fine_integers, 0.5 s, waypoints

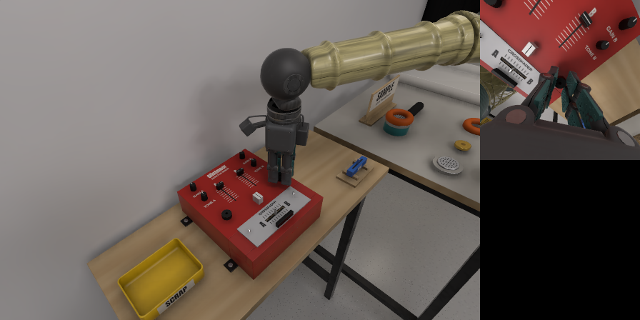R 576 -151 108, -1 0 -100, 64 -77 0, 18. Camera 208 162 564, 66 -37 -65, -54 -84 -6
57625,-15105,10814,-29490,-10743,74,1831

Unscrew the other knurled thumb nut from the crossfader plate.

59338,-14993,9244,-29517,-10741,-61,3049
